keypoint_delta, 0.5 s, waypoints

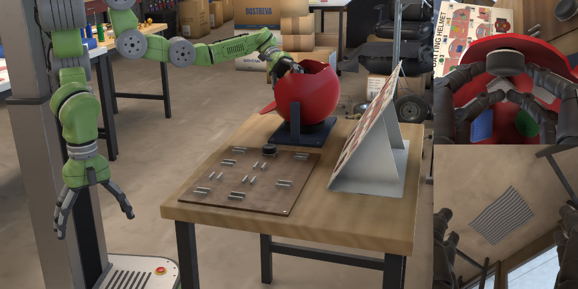R -291 534 970, 0 100 0, 88 0 47, 126, tips 18 -74 147, 18 74 147, -18 74 147, -18 -74 147. L 229 457 1665, 32 46 -82, -56 80 23, 45, tips 19 29 147, 18 -31 147, -18 -8 141, -18 8 141. Base. Camera 629, -2 36 93, 100 6 0

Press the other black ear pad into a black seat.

R500500500500499501500499501m500500500r500500500 L473454518506525524504512504t500505500i500497500m500475506r500525506 B500500500
